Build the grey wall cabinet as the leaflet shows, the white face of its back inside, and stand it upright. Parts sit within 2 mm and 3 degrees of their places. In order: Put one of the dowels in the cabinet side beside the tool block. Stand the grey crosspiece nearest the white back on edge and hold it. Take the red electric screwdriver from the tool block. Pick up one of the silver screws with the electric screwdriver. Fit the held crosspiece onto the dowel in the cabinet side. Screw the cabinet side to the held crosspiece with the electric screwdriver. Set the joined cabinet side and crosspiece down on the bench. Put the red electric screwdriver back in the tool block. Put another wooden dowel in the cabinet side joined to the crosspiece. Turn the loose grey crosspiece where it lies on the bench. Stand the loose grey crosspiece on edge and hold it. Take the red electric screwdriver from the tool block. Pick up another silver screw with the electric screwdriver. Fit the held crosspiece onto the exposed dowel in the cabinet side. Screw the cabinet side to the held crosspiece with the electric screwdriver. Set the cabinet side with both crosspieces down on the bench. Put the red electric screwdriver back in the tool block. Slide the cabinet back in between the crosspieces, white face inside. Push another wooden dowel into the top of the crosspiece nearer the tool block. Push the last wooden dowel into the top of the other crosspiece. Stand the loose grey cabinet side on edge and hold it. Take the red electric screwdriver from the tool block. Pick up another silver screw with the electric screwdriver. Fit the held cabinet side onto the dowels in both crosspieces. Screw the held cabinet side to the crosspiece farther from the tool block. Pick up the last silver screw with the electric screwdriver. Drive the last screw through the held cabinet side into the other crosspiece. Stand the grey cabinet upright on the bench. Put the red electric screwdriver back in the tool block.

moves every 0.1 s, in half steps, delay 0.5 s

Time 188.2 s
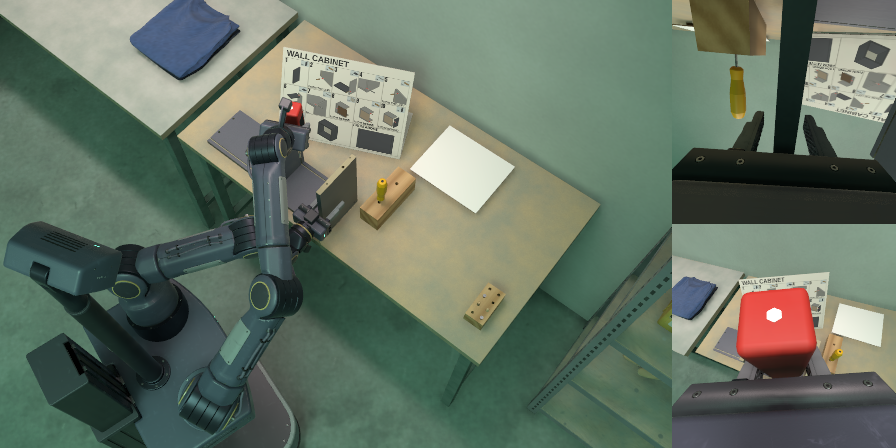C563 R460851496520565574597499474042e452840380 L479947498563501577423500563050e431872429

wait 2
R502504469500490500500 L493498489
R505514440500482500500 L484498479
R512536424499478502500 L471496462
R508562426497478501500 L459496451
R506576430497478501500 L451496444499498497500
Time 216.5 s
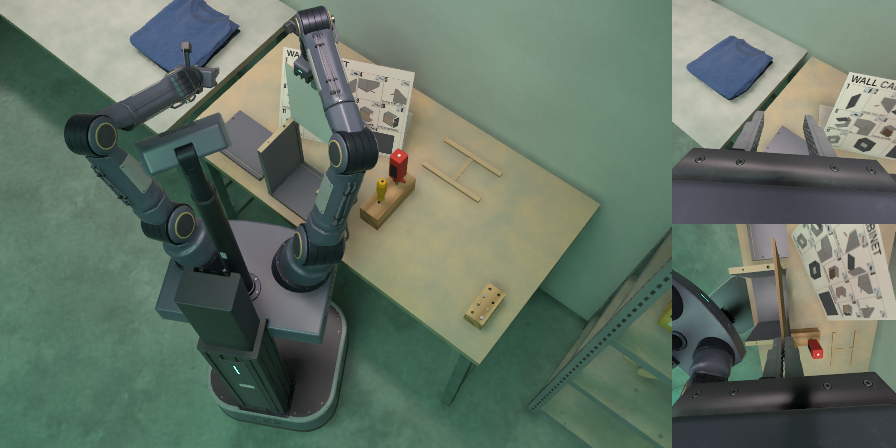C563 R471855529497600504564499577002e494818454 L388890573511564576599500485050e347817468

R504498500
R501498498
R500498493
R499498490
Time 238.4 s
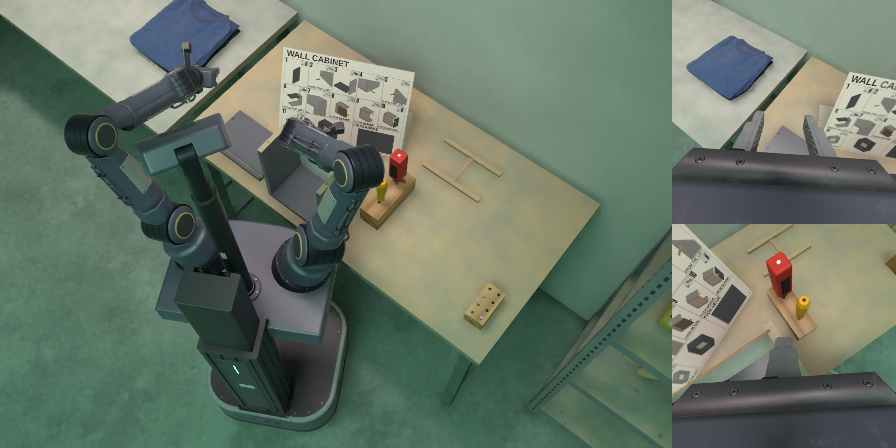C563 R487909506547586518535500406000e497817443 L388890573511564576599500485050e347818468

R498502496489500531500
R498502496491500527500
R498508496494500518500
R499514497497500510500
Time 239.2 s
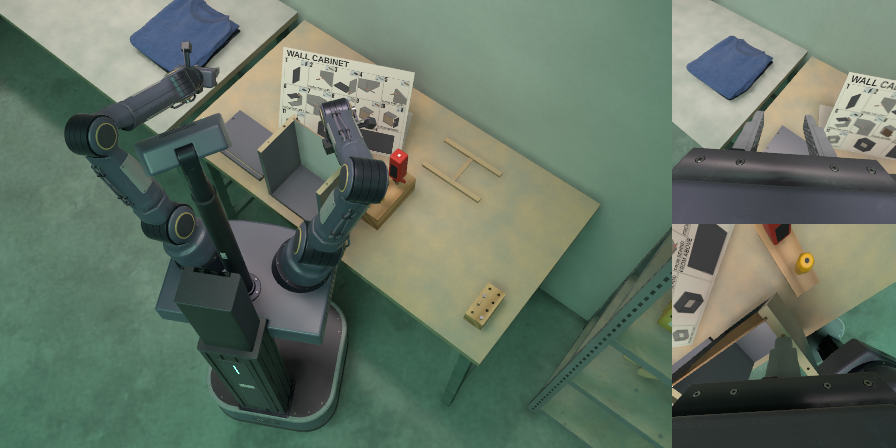C563 R486910505502600501535500406000e500818436 L388890573511564576599500485050e347818468

R499538497
R499540497
hold
hold
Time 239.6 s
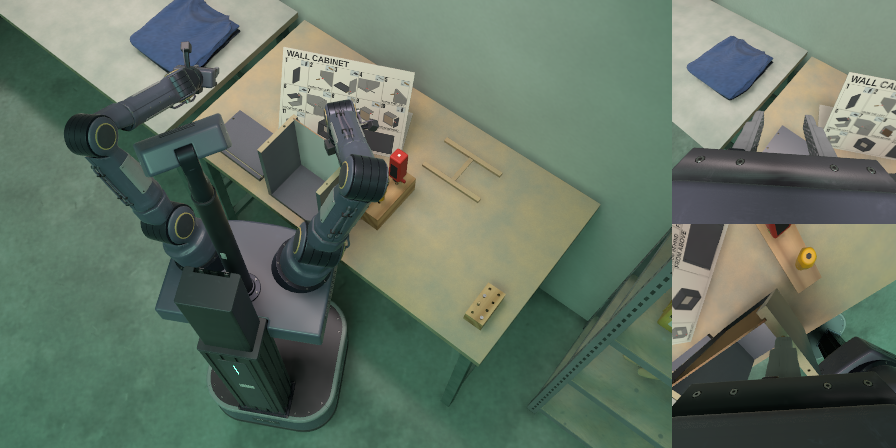C563 R485912505500600501535501406000e500818437 L388890573511564576599500485050e347817468

hold
R500524496
R500514496
R500494496
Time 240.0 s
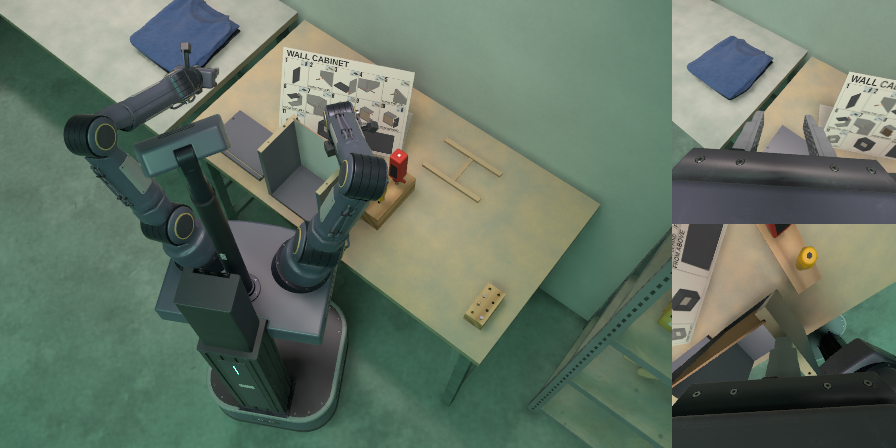C563 R485914505500600501535501406000e500818439 L388890573511564576599500485050e347817468

R504474493
R517460482500504496500
R536460465499510490520
R561476447498516483500
R580492431498520480500
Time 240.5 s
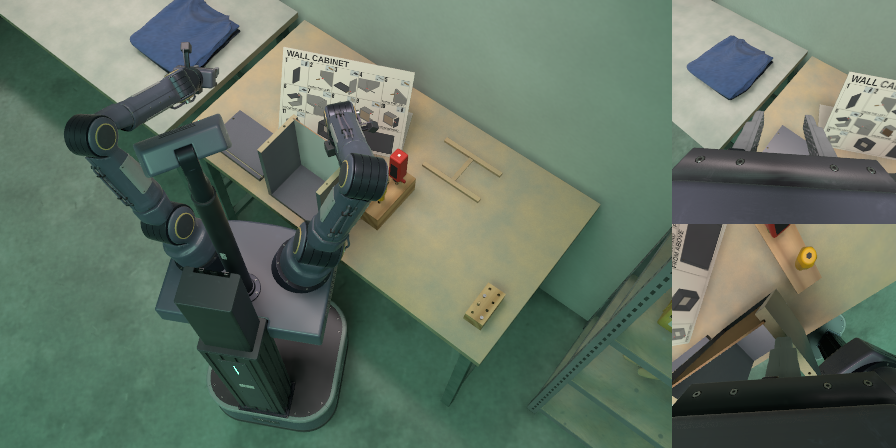C563 R486914505500600500535500406000e500818438 L388890573511564576599500485050e347818468

R588510424499522478500
R593524420497524477500
R589536422497524477500
R586546423497522477500
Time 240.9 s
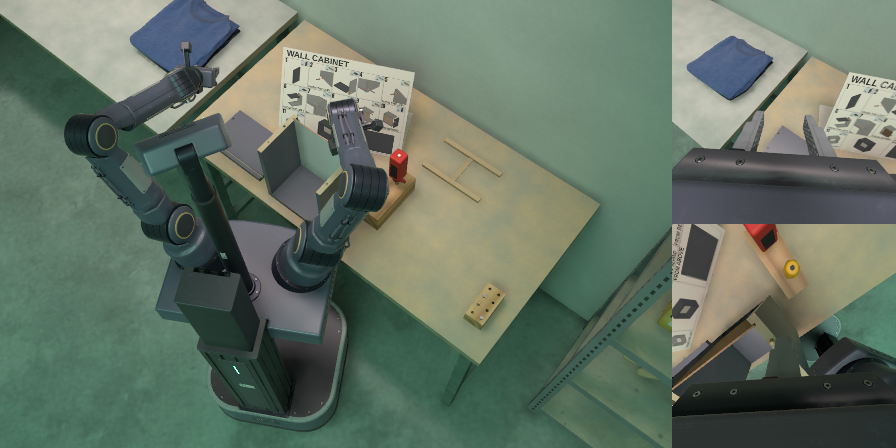C563 R491907500505600499530498405000e499818431 L388890573511564576599500485050e347818468

R585550425497522477500
R585552425497522477500
R585554425497522477500
R583552425497522477500
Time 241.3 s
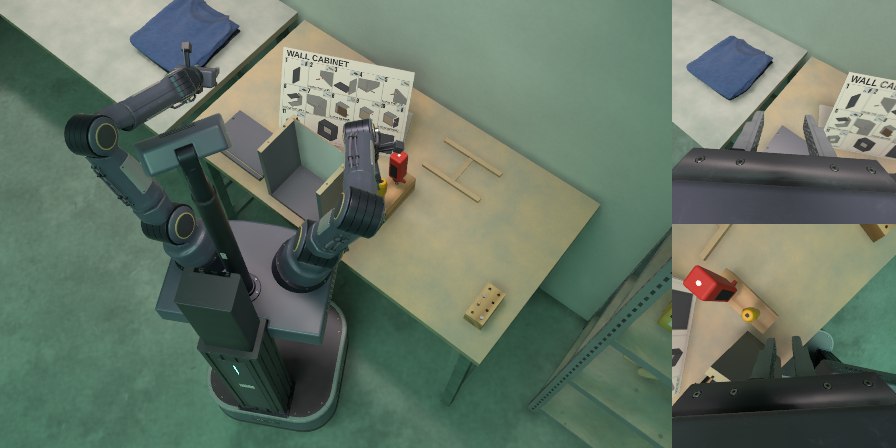C563 R510910484520598495513493401020e497819417 L388890573511564576599500485050e347818468

R585554425498522476500
R586552423500522477500
R586552423499522478500
R585552425497522477500
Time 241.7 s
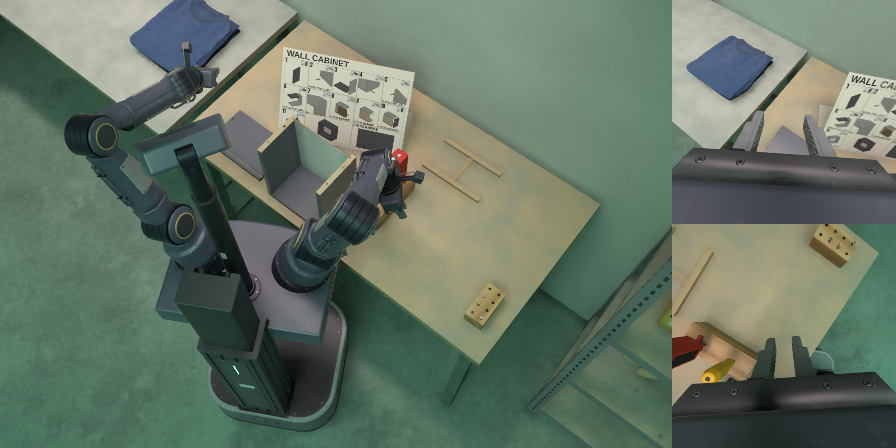C563 R529921468534593489495490401020e494819414 L388890573511564576599500485050e347818468

R585552425497522477500
R584552424497522477500
R584552424497522477500
R581552424499522478500
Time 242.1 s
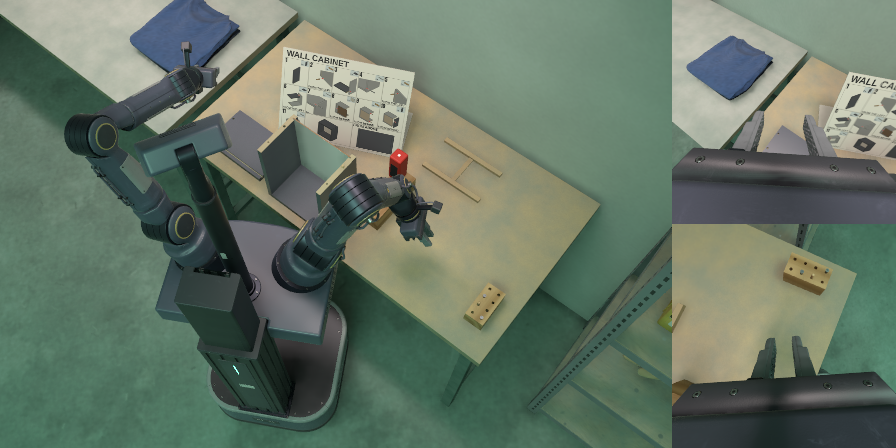C563 R547932452546587481477491403020e495817424 L388890573511564576599500485050e347818468

R575552430499520478500
R565552440499516481500
R542554460500512488500
R521550480
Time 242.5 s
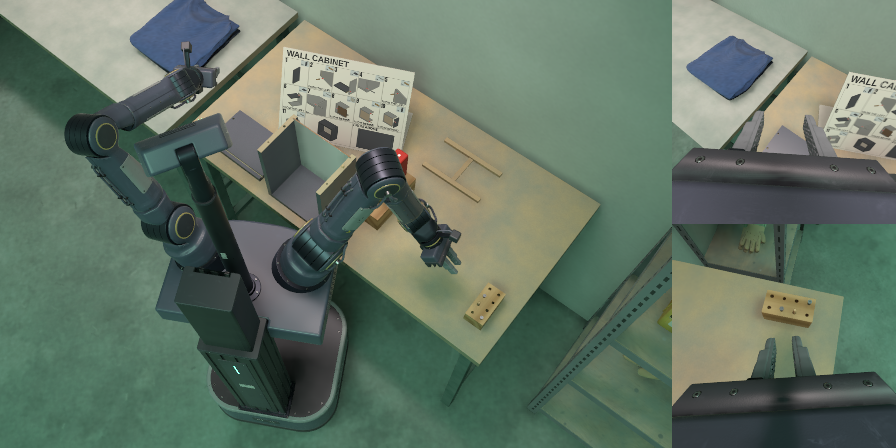C563 R566944436555578471460494409020e509822443 L388890573511564576599500485050e347818468

R506536494499502497500
R499524497
R498512499
hold
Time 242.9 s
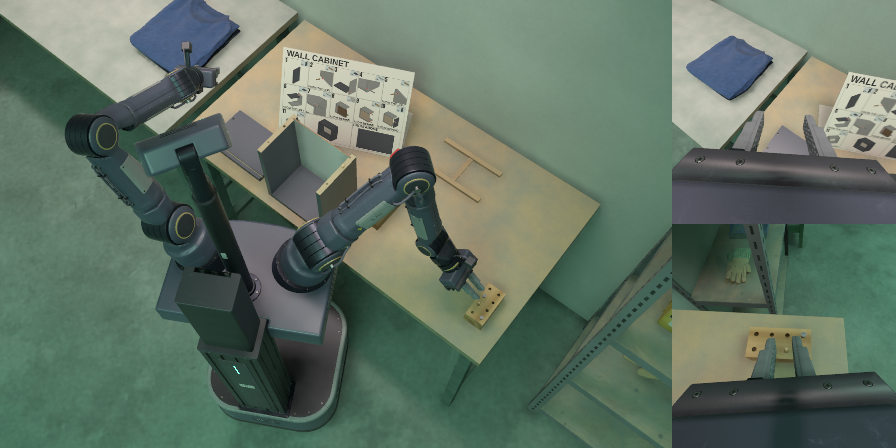C563 R581955422561570462447499415020e527836452 L388890573511564576599500485050e347818468

hold
hold
hold
hold
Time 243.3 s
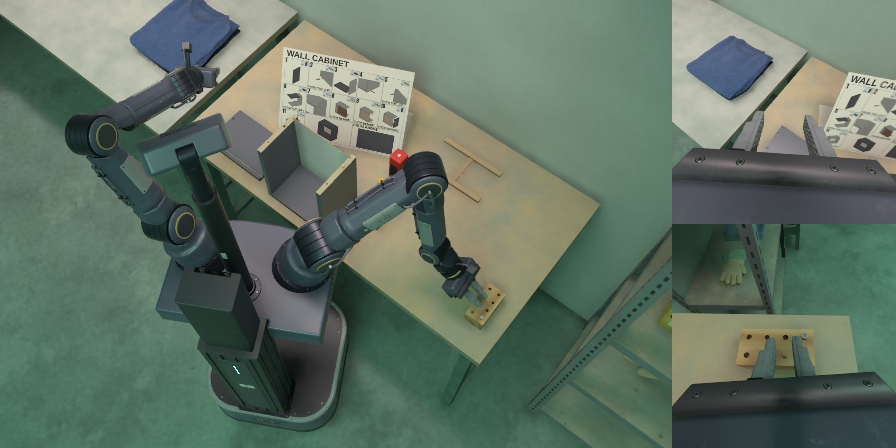C563 R583962421561569460446500416020e535845454 L388890573511564576599500485050e347818468

R498498499
R497496498
hold
R498498499
hold
R498500499
R498504499
R498510499
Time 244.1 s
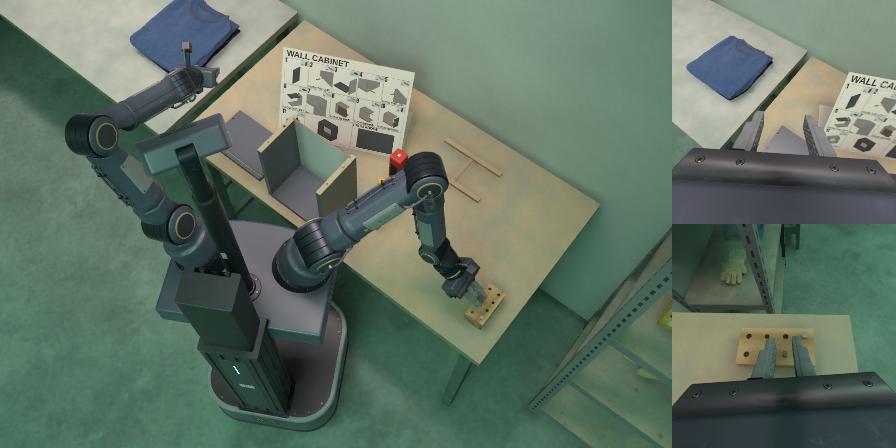C563 R582962421561569460446500416020e535845454 L388890573511564576599500485050e347818468

R500520500
R501524498500498500500
R501520498
R500514500
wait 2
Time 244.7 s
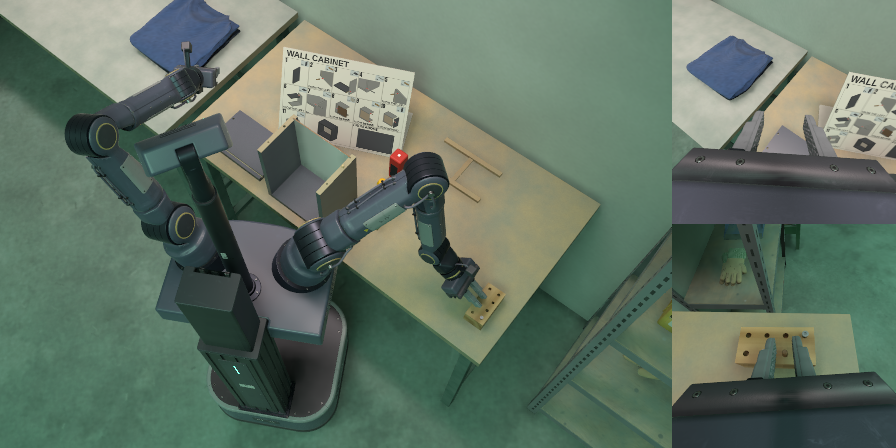C563 R582963421561569460446500416020e536846455 L388890573511564576599500485050e347818468

hold
R498498499501500498480
hold
hold
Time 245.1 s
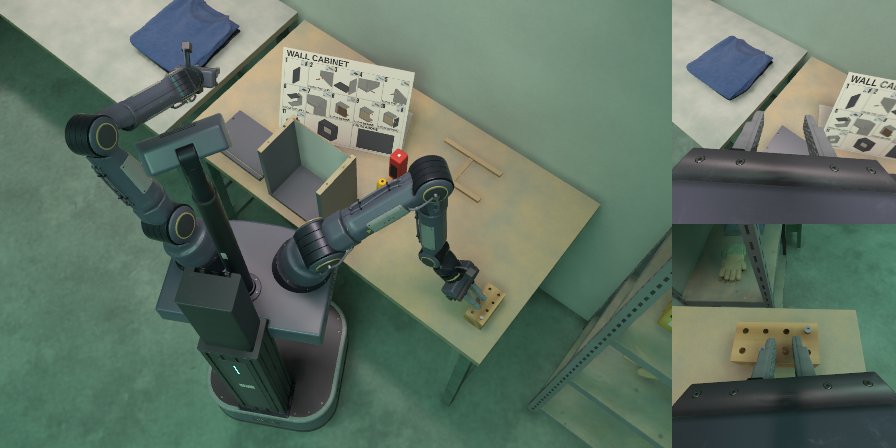C563 R583968421561569461446500416020e539851455 L388890573511564576599500485050e347818468

hold
hold
hold
hold
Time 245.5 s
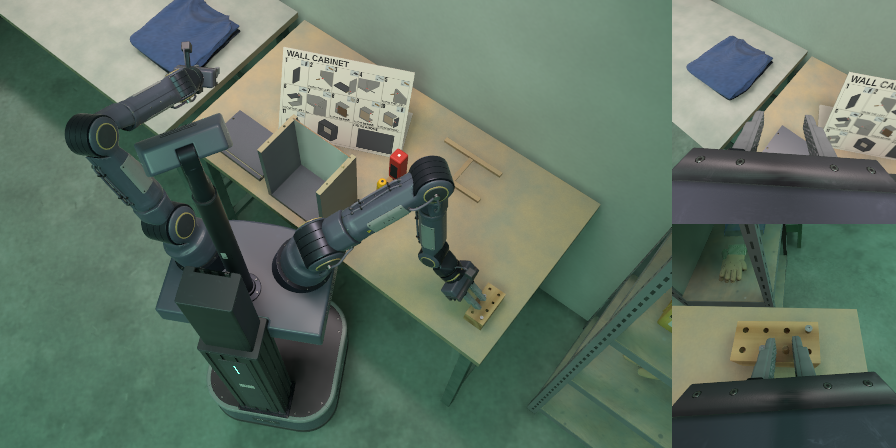C563 R583968421562568461447500416020e539851455 L388890573511564576599500485050e347818468

hold
hold
R499494497
R499488497
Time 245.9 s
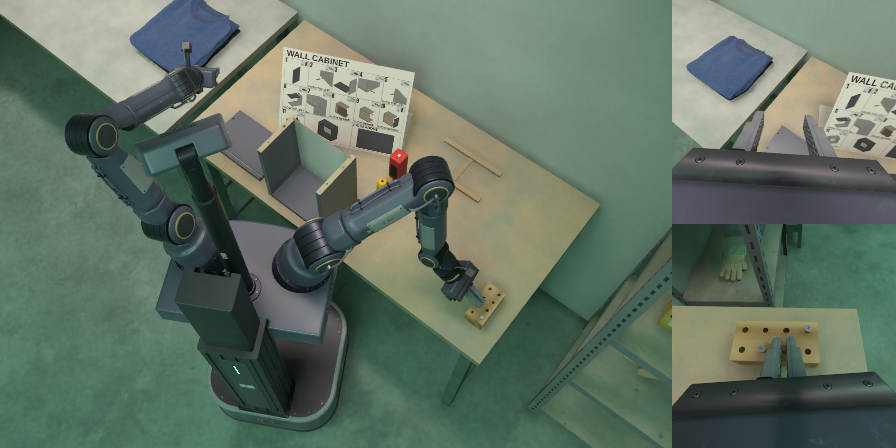C563 R583968421562568461446500416006e539851455 L388890573511564576599500485050e347818468

R497478498
R495468501
R488458514500496500500
R474452529500490500500
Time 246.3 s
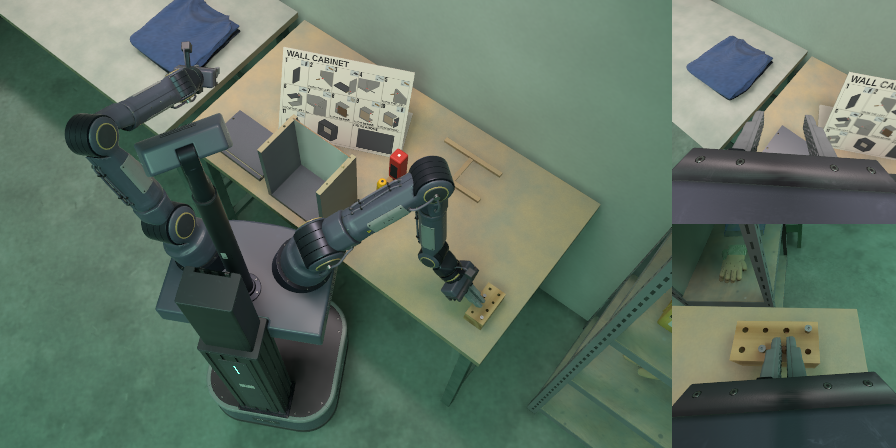C563 R583968421562569461446500416006e539851455 L388890573511564576599500485050e347818468

R457444551500484500500
R444440569500478500500
R438438575500476500500
R436436578500474500500
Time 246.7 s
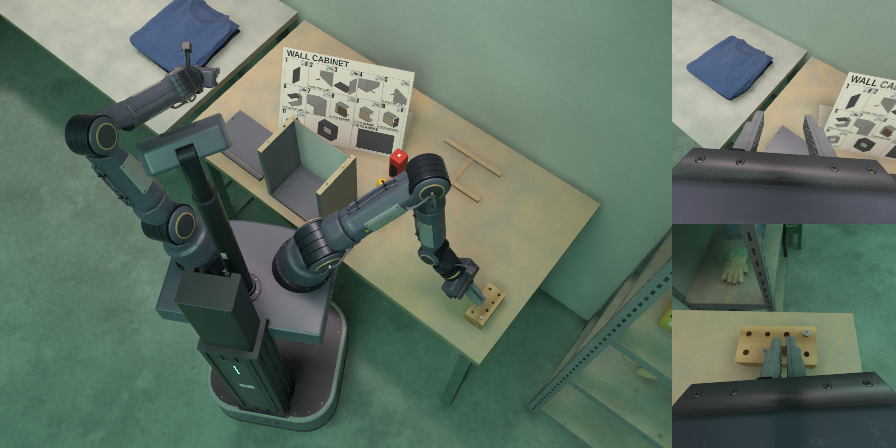C563 R582963422562568461447500415006e536847454 L388890573511564576599500485050e347818468

R434438582500474500500
R436440578500474500500
R436438578500474500500
R435438580500476500500
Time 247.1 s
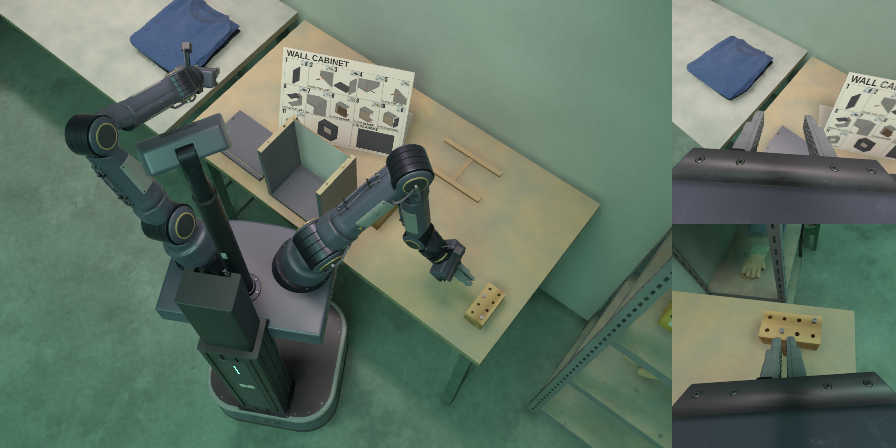C563 R573951434566569470459500409006e526835453 L388890573511564576599500486050e347818468

R435440580500476500500
R435438580500474500500
R437438581502474501500
R436438583502474501500
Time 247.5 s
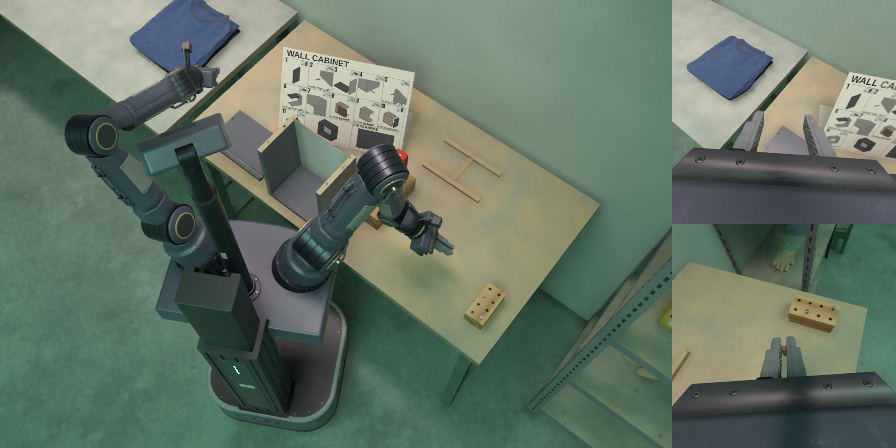C563 R559937452571568483477500403006e510823445 L388890573511564576599500486050e347818468

R434438582500474500500
R434440582500474500500
R430444582500472500500
R425452577500472500500
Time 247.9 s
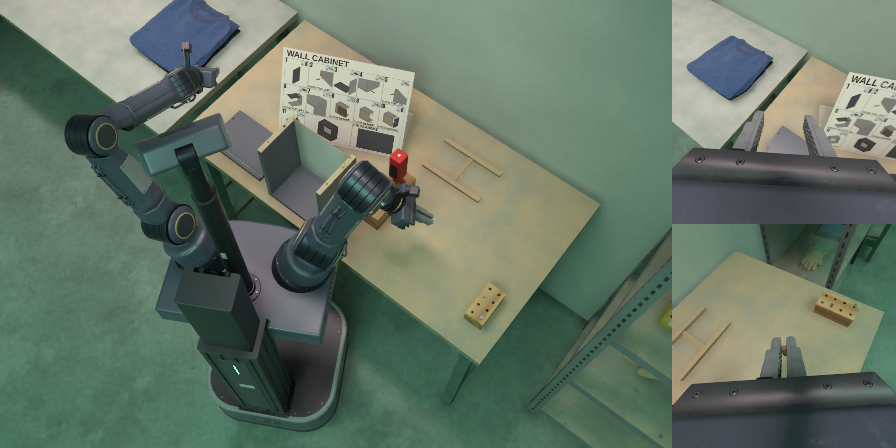C563 R544924469573568497496500400006e500818432 L388890573511564576599500485050e347818468

R422460575502472501500
R418466573502470501500
R411470571500468500500
R405476568500466500500
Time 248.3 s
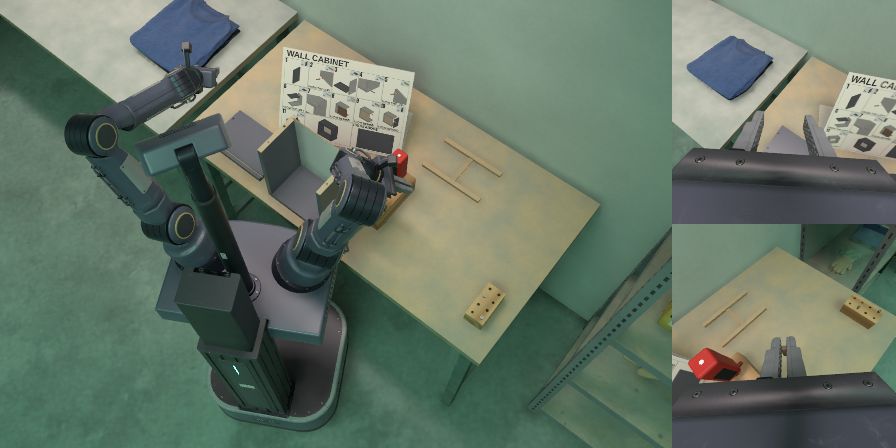C563 R529911487572568511516500401006e498818424 L388890573511564576599500485050e347818468

R403484564502466501500
R399492562502466501500
R396496560500464500500
R392498558500462500500
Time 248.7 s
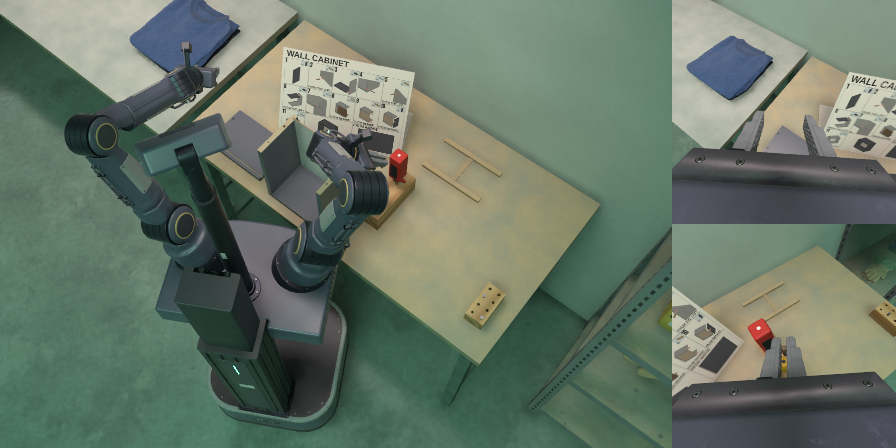C563 R512903504568569527537500407006e499818428 L388890573511564576599500485050e347818468

R388498558502462501500
R388498558502462501500
R392500555500462500500
R392500555500462500500
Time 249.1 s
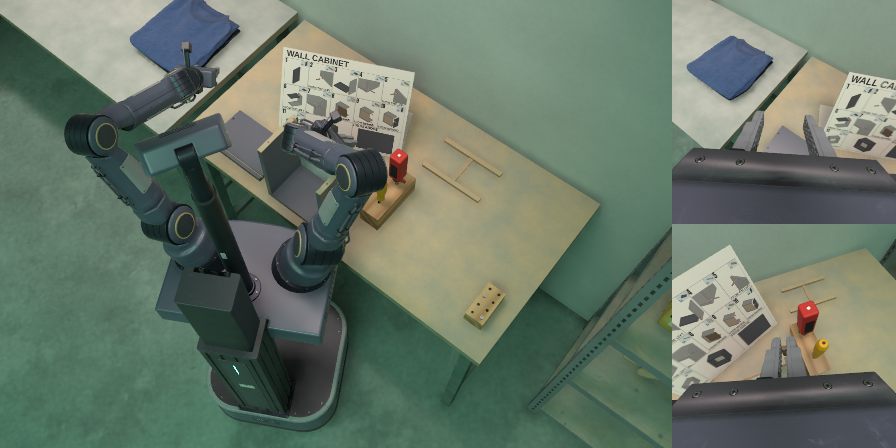C563 R490900518559568543559500419006e498817440 L388890573511564576599500485050e347818468

R399504550501466503500e475514564
R412508544502470501500e476516558
R444522530502480501500
R469532514500490500500
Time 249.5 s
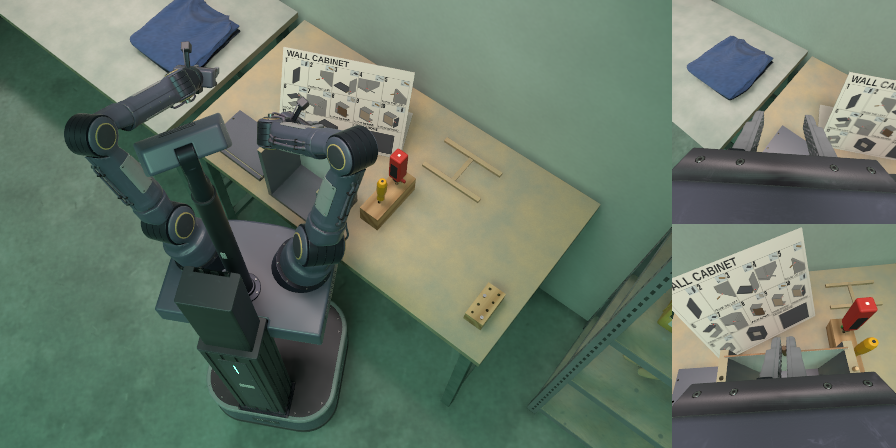C563 R466900531544568558580500439006e493818455 L388890573511564576599500486050e347818468

R491530504500496500500
R501522498
R502512497
hold
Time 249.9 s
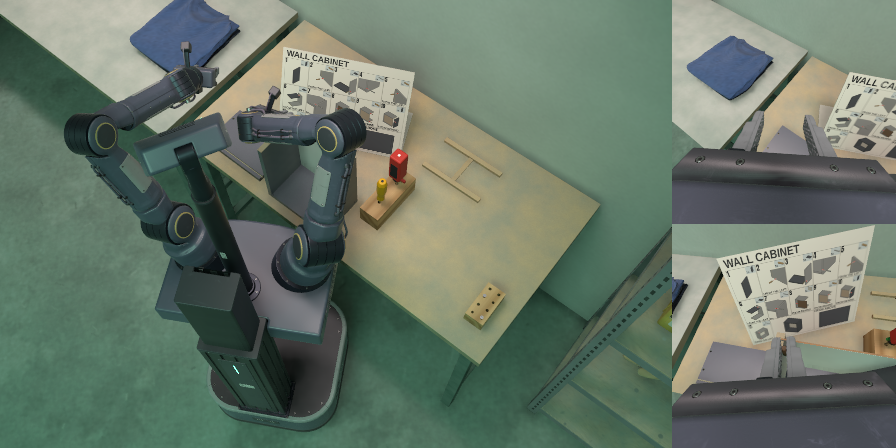C563 R445901541529568567592500460006e487821468 L388890573511564576599500485050e347817468

hold
hold
hold
hold
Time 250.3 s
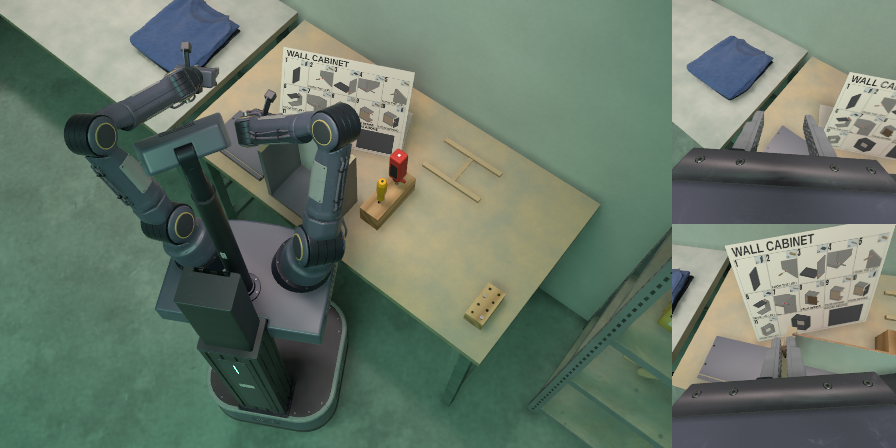C563 R443907543527569568593500463006e484823474 L388890573511564576599500485050e347817468

R504498498
hold
R504498498
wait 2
R499502497
R499506497
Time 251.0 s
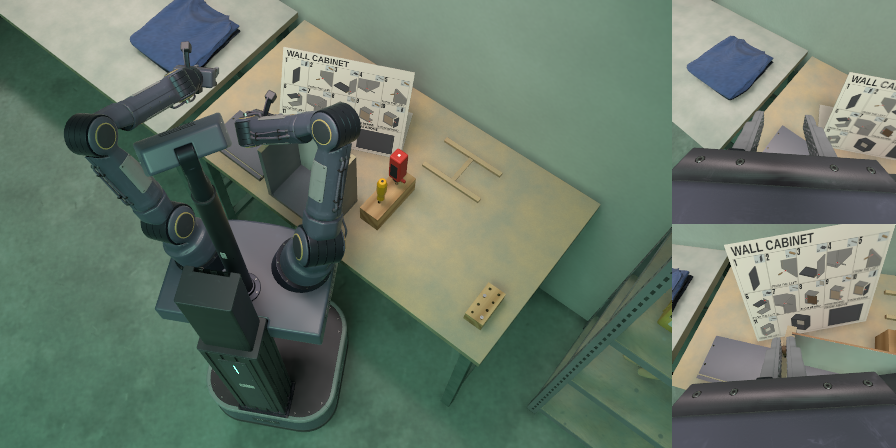C563 R443907543527569567593500463006e484823474 L388890573511564576599500485050e347817468

R499510497499500502500
R498512499
R499512497
R499510497500498500500
R501508498
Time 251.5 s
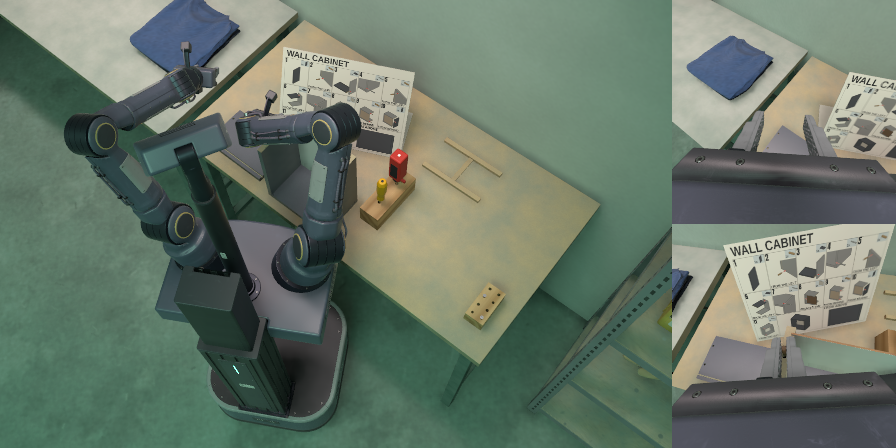C563 R443908543527569567593500463006e484823474 L388890573511564576599500485050e347817468

R502510497
R501510498
hold
hold
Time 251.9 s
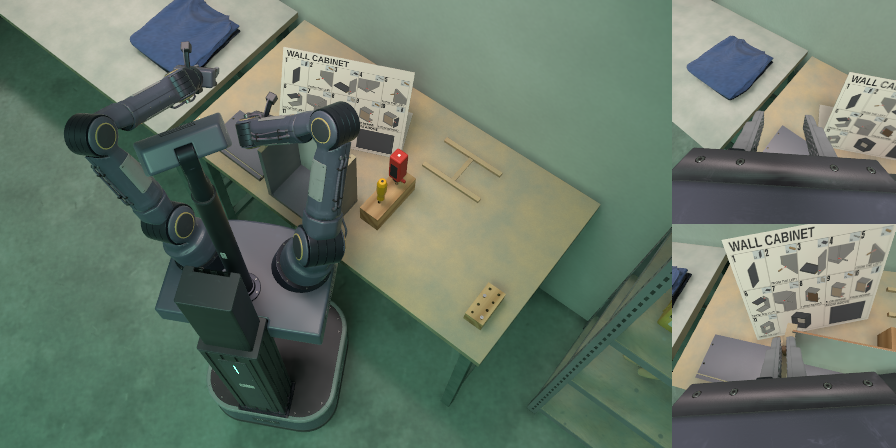C563 R442910543527569567593500462006e483824476 L388890573511564576599500485050e347817468

R502508497
R502510497
R501514498
R501518498
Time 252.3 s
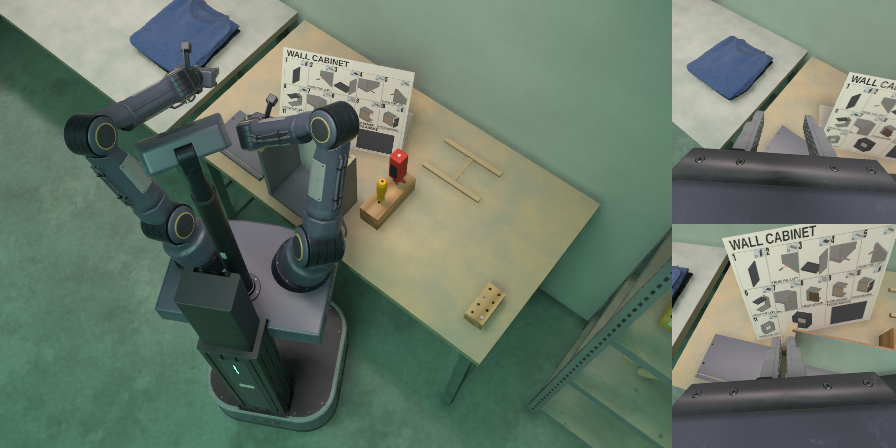C563 R442911543526569568593501463006e483824476 L388890573511564576599500485050e347817468

R501520498
R501522498
R501522498
R501522498
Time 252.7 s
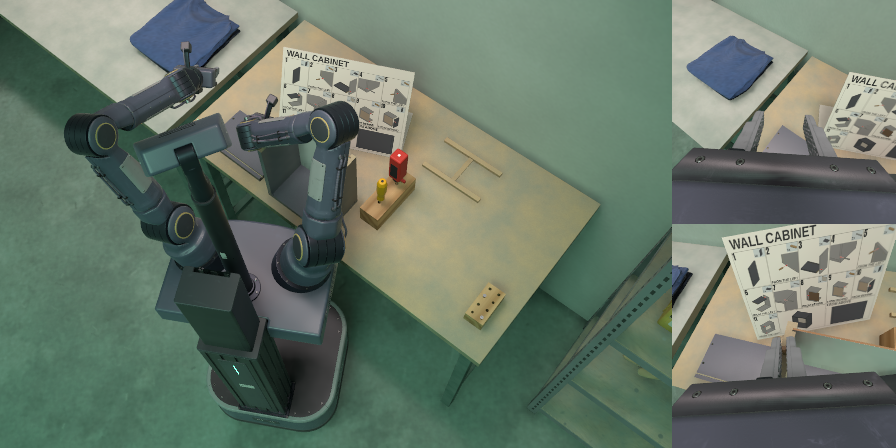C563 R442912543526568568593500463006e483824476 L388890573511564576599500485050e347817468

hold
hold
hold
R502514497496500502500
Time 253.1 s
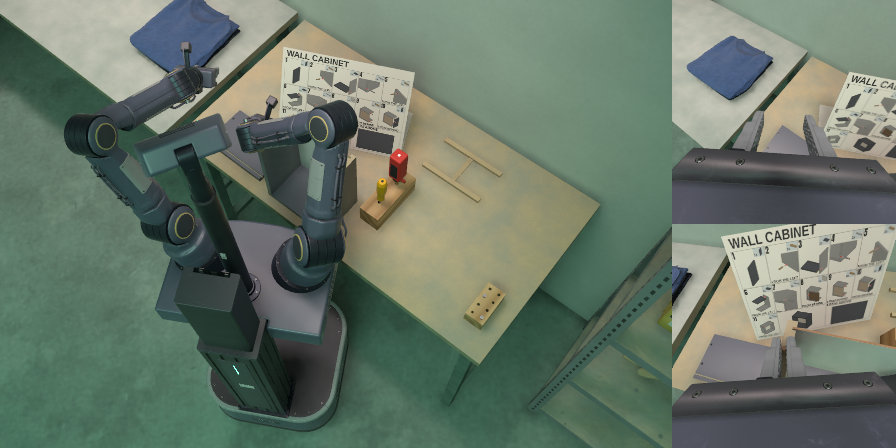C563 R442913543527568569593500463006e482824477 L388890573511564576599500485050e347817468

R502508497497500501500
R502502497
R502496497500500500514
hold
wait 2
